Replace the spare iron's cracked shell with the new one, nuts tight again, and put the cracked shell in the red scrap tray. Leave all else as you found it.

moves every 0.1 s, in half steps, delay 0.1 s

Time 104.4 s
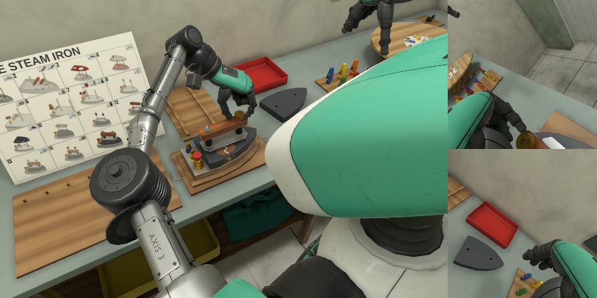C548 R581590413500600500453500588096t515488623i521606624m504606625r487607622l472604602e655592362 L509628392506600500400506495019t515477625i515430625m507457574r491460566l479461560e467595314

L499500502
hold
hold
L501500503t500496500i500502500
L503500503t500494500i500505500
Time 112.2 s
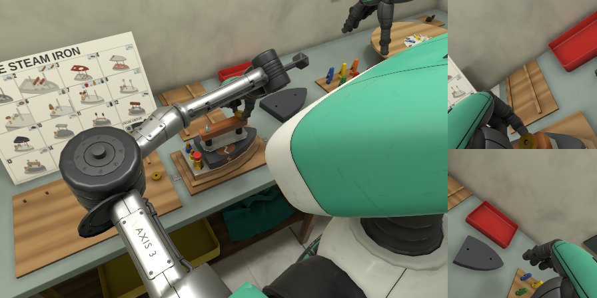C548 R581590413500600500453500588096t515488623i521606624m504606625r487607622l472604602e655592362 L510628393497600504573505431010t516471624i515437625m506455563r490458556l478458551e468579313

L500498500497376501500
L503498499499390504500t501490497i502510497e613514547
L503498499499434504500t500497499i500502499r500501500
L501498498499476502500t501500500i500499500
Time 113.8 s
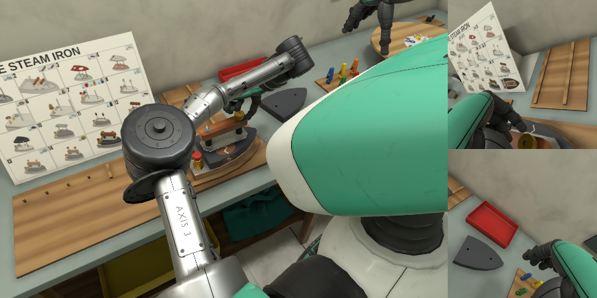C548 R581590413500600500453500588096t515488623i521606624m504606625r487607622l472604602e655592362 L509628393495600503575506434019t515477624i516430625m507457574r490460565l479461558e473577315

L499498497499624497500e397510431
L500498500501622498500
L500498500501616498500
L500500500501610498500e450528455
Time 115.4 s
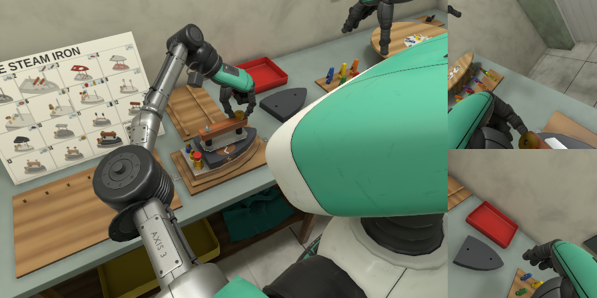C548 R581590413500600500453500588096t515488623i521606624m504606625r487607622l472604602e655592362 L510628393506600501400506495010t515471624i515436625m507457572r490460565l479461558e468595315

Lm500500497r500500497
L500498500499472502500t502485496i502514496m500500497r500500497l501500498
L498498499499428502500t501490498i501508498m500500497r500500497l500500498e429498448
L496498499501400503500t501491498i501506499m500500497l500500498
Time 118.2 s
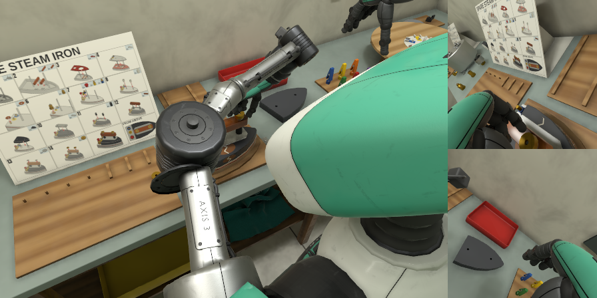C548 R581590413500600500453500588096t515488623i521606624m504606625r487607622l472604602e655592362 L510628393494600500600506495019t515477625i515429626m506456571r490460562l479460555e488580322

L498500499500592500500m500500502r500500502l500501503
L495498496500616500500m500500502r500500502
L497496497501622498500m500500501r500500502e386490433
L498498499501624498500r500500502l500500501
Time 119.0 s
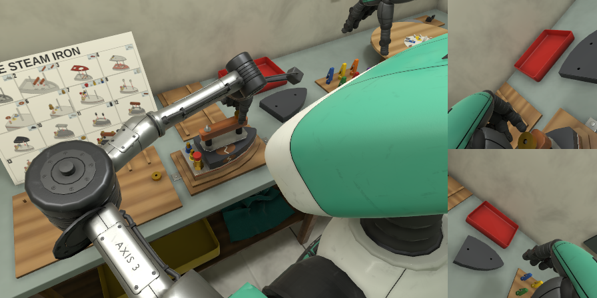C548 R581590413500600500453500588096t515488623i521606624m504606625r487607622l472604602e655592362 L510629392499600504495504400019t515477625i515429626m506457574r490460566l478461559e453581301

L497496503503598497500
L499500504501596498500
L497500503501596498500e512546521
L499500502499598497500t500499500i500501500
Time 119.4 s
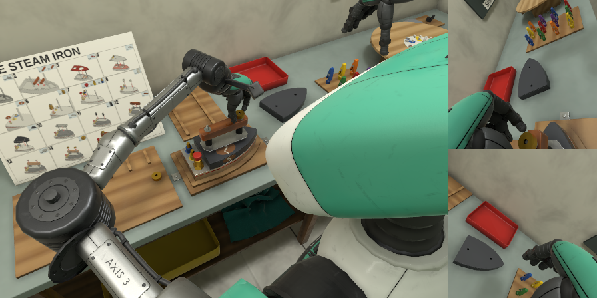C548 R581590413500600500453500588096t515488623i521606624m504606625r487607622l472604602e655591362 L510628393502600504432504426019t515477625i515429626m506457574r490460566l478461559e452591301

L501500503501602498500t500494500i500505500
L502500501501608498500e578516574
L502500501501592498500t500495500i500506500
L503498499499550497500t500495500i500506500
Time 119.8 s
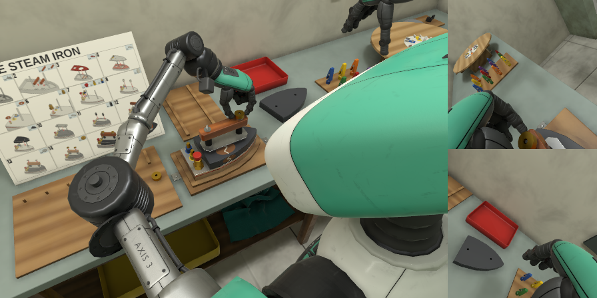C548 R581590413500600500453500588096t515488623i521606624m504606625r487607622l472604602e655592362 L510628393506600502401506488012t515472625i515433626m506457574r490460566l478461559e465595313

L503500499498516499500t500496499i500504499
L501500498499502502500t501489497i501509497m500500498r500500498l501499499
Lt502482494i502514495m500500497r500500497l501499497
L500500500499480502500t502481494i502516495m500500497
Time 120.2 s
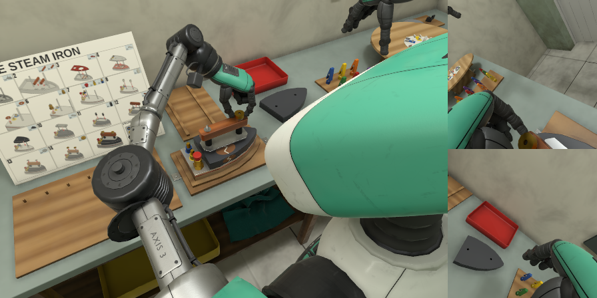C548 R581590413500600500453500588096t515488623i521606624m504606625r487607622l472604602e655592362 L510628393506600501400506495010t515471625i515436625m506457572r490460564l479461558e467595315

L498498499499438502500t502481494i502516495m500500497r500500497l501500497
L499498497500404500500m500500497r500500497l500500498e415490433
L499496496503396499500m500500497l500500498
L501496496503398499500m500500497r500500497l500500498e449438440
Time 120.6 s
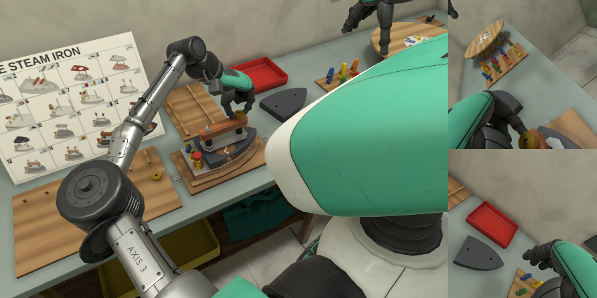C548 R581590413500600500453500588096t515488623i521606624m504606625r487607622l472604602e655592362 L510628393503600504423505436009t514470624i515436625m506456568r490460560l479460555e454593304

L503496499503402499500
L503496499503406499500t504483495i503516495m500500497r500499497l500499498
L503496499500408500500
L501496498500402500500m500500497l500499498e523462514
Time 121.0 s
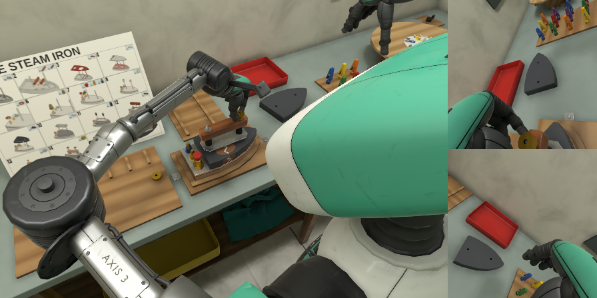C548 R581590413500600500453500588096t515488623i521606624m504606625r487607622l472604602e655591362 L510628393501600504480504402009t513470624i516436625m506456565r490459557l479459552e452578298

L503496499502396501500m500499498r499499499l500499499
L502496501502388501500
L502496501499382502500
L502496501499376502500t505483495m500499499r500499499l500499499
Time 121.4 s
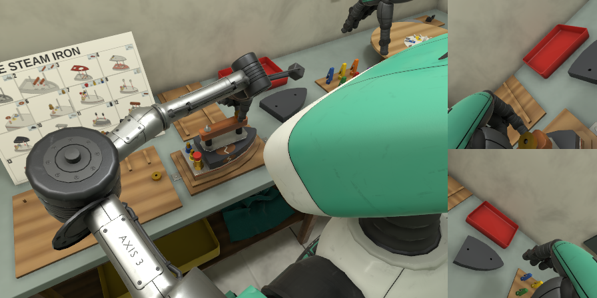C548 R581590413500600500453500588096t515488623i521606624m504606625r487607622l472604602e654592362 L509629392498600504546504412009t513470624i516436625m506456563r490458557l478459551e462573307

L501496503501374503500e602518573
L501496503499374502500
L500498500499378502500t505484495i501514495r500499500
L501498498499410504500t502493498i500506498
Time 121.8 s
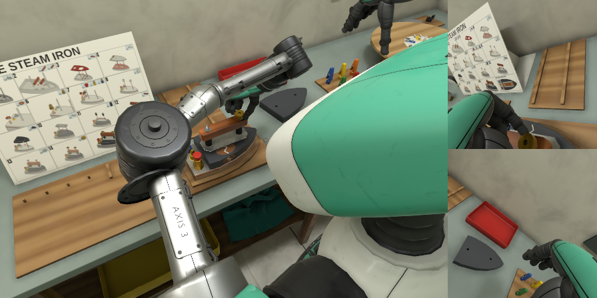C548 R581590413500600500453500588096t515488623i521606624m504606625r487607622l472604602e655591362 L510628393495600501599505488010t514470624i516437625m506455563r490457556l478458551e483578320

Lt499500500i500499500r500501500
L501498498499490502500t499501500i501499500r500501500
L499498497500498500500t500502500i501499500
Lt500502500i500498500
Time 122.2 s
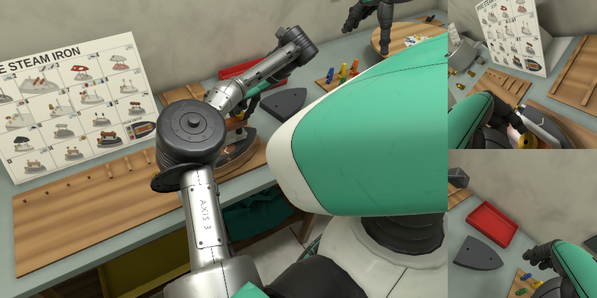C548 R581590413500600500453500588096t515488623i521606624m504606625r487607622l472604602e655591362 L510628393495600500600505498013t514473624i516434625m506455563r490458556l478458551e489580322

Lt500504500i500496500
Lt501504500m500501505r500502503l500501501
Li499497500m500501506r500501506l501502505
Lt501501500m500500506r500501505l500502504
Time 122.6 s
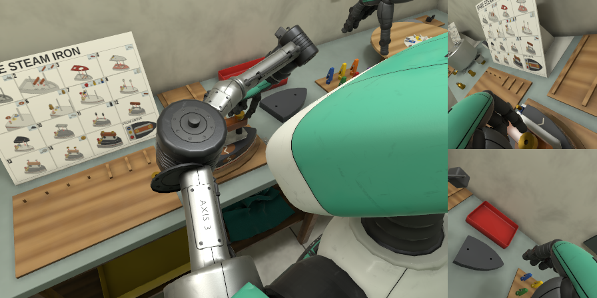C548 R581590413500600500453500588096t515488623i521606624m504606625r487607622l472604602e655591362 L510628393495600500600505498019t515477624i516430625m506456567r490460560l478460553e489580322

L500498500500502500500m500500506r500500503l501502506
L500498500500536500500m500500502r500500502e467482486
L498498499500582500500m500500502r500500502l501501504
L497500497500612500500m500500502r500500502
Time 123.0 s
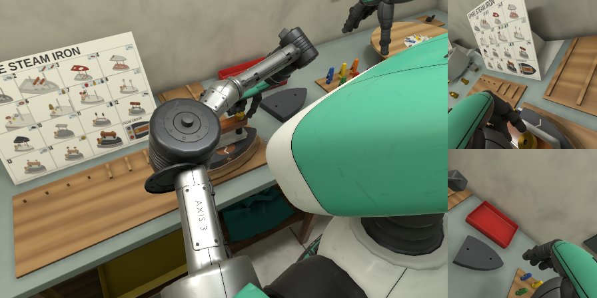C548 R581590413500600500453500588096t515488623i521606624m504606625r487607622l472604602e655592362 L510628393494600501596506471019t515477624i515430625m506456571r490460563l479461558e482577319

L497498497500620500500r500500502e381512440
L499498497500622500500r500500502
L498498499501624498500m500500502r500500502e401526432
L499500502501620498500
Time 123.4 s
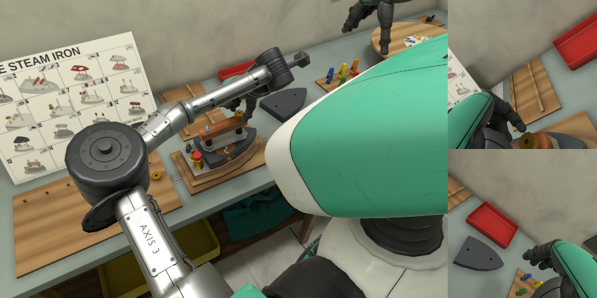C548 R581590413500600500453500588096t515488623i521606624m504606625r487607622l472604602e655592362 L510628392497600504540505408019t515477624i515430625m506456573r490460565l479461559e460580307

L497500501501612498500
L497500501501606498500
L497500501501602498500
L497500501501600496500
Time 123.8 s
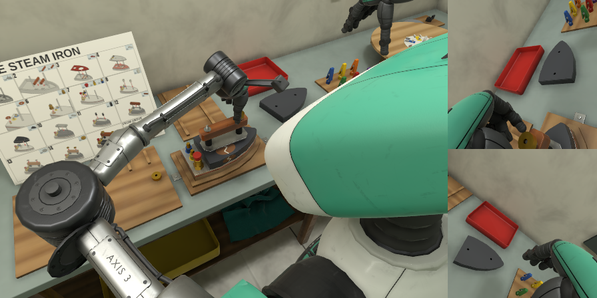C548 R581590413500600500453500588096t515488623i521606624m504606625r487607622l472604602e655592362 L510628392501600504457504410019t515477624i515430625m506456574r490460566l479461559e451588300

L499500504501600496500
L499500504501602498500e532536536
L501500503499604497500t500495500i500505500
L502500501499608497500e578506569
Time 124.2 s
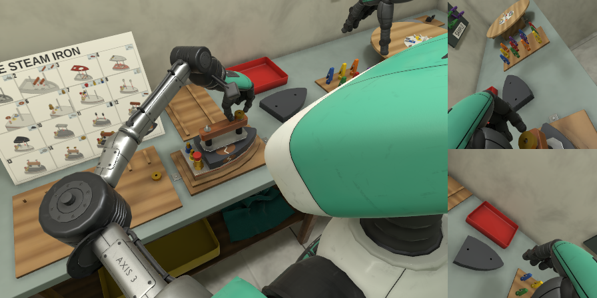C548 R581590413500600500453500588096t515488623i521606624m504606625r487607622l472604602e655592362 L510628393505600502408505461016t515475624i515432625m506456574r490460566l479461559e456596306

L504502499499596497500t500495500i500505500
L503500499501556498500t500496500i500505500
L501500498t500496500i500505500
L498500499499502502500t500495499i500505499m500500499
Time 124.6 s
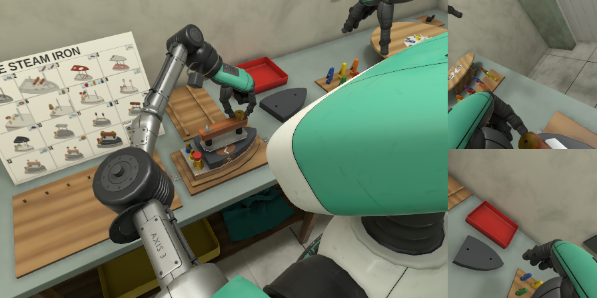C548 R581590413500600500453500588096t515488623i521606624m504606625r487607622l472604602e655591362 L510628393506600501400507495011t515472625i515436626m506456574r490460566l479461559e467596315

L500500500t501489497i502510497m500500497r500500497l500499498
Lt502483495i503517494l501500497
L500500500500484500500i503516494m500500497r500500497l501500497
L498498499499442502500t501482494i502517494m500500497r500500497l501500497
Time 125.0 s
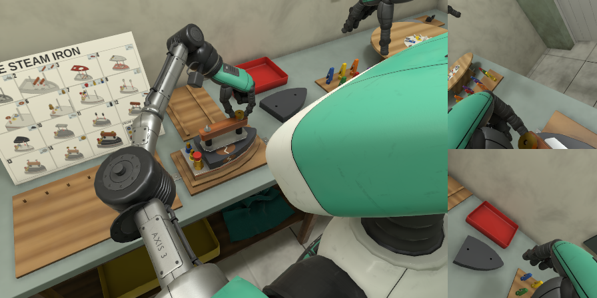C548 R581590413500600500453500588096t515488623i521606624m504606625r487607622l472604602e655591362 L510628393506600501401506491009t515471624i516437625m507456571r490460563l479461557e467596314

L496498499499406502500m500500497r500500497e415496433
L497498497503396499500m500500497r500500497l500500498
L499498497503398499500t502483495m500500497r500500497l500500498
L500496500503402499500e464446456
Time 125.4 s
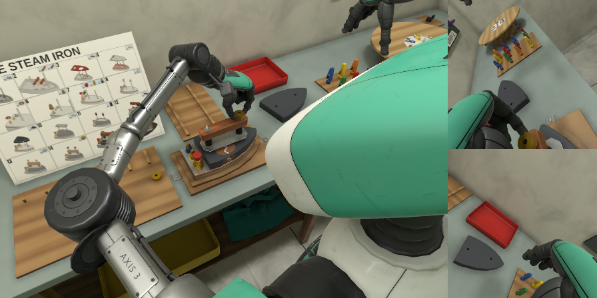C548 R581590413500600500453500588096t515488623i521606624m504606625r487607622l472604602e655592362 L510628393503600504434505425009t514470624i515437625m507456567r490460559l479461554e452593302

L500496500503404499500m500500497r500499498l500499498
L501496498501404498500e503446492
L501496498500400500500m500500497r499499498
L500496500500396500500
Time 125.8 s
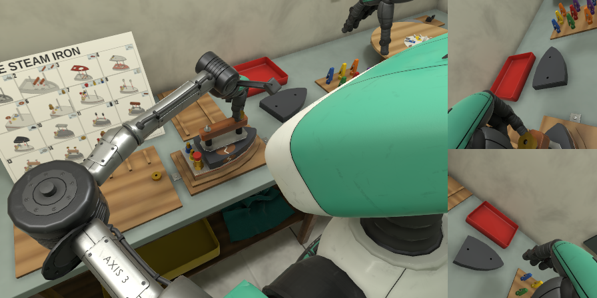C548 R581590413500600500453500588096t515488623i521606624m504606625r487607622l472604602e655592362 L510628393500600505488505401009t515470624i515437625m507456564r490459558l479460552e452582300

L500496500500388500500m500499498r499499499l500499499
L500496500500380500500
L500496500499376502500e597476569
L500498500499376502500r500498499l500499499
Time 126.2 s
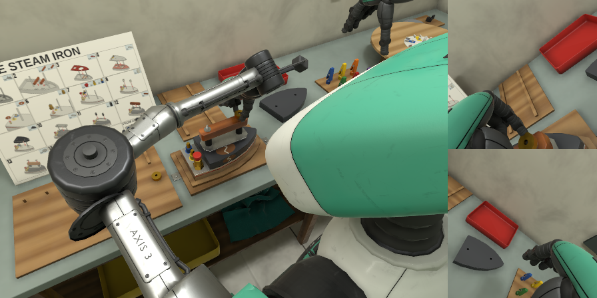C548 R581590413500600500453500588096t515488623i521606624m504606625r487607622l472604602e655592362 L510628393497600504573505432010t515471624i515437625m507455563r490458557l478459551e466576311

L502498501499376502500
L502498501497376501500t501483495i502515495e624518558
L503498499497410501500t501492498i501507498r500501500
L501498496497458501500t502500500i500499500l500501501
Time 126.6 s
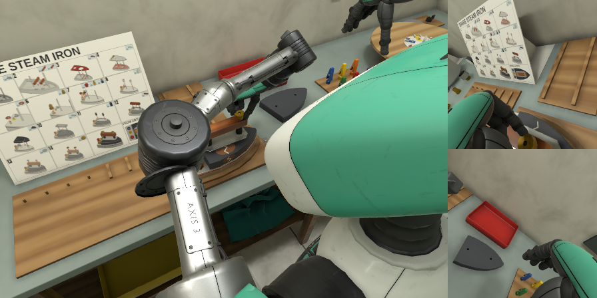C548 R581590413500600500453500588096t515488623i521606624m504606625r487607622l472604602e655592362 L510628393494600500600506496010t513471624i515437625m507455562r490458556l478458551e488579322

Lt502501500i500499500
Lt502502500i500499500
Lt501502500i500498500
Lt501504500i500496500
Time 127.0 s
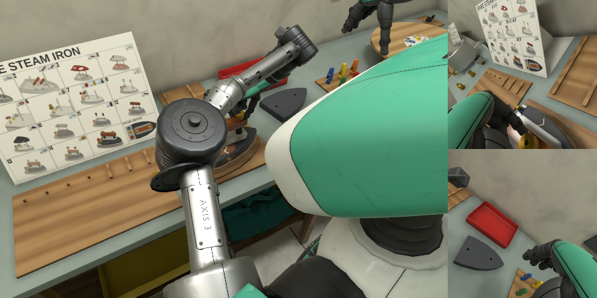C548 R581590413500600500453500588096t515488623i521606624m504606625r487607622l472604602e655592362 L510628393494600500600506497014t515474625i515435625m507455562r490458556l478459551e489579322

Lt500504500i500495500m500501505r500501502l501500501
Lt500503500m500502507r500501506l501501505
Lt500501500m499501508r500501505
Li500499500m499500506l500501503
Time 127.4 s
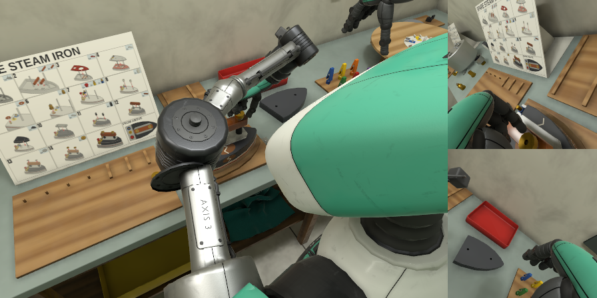C548 R581590413500600500453500588096t515488623i521606624m504606625r487607622l472604602e655592362 L510628393494600499600506497019t515477625i515430625m506456570r490459561l478460556e489579322

L500498500500534500500m500500505r500500502l500500502
L500498500500582500500m500500502r500500502
L497500497501614498500m500500502r500500502
L495498496501622498500r500500502l500500502e381506440
